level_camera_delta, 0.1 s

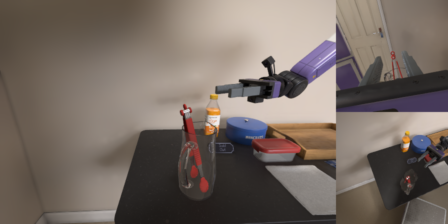R 167 69 436, -94 4 -34, -34 0 94, 46. Camera 381, 0 29 96, 100 0 0

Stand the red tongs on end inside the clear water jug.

done
